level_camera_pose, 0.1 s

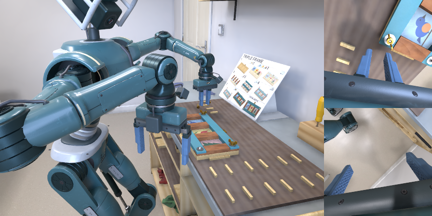R -8 321 517, 0 100 1, 89 0 -45, 110. L 200 421 1133, 0 100 0, -91 0 -41, 26. Base. Camera 515, -1 36 93, 100 2 0
R498580379500600501589500455110 L550605533500600500409500459026 B500500500

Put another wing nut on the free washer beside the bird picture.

L553605545500600500413500451026
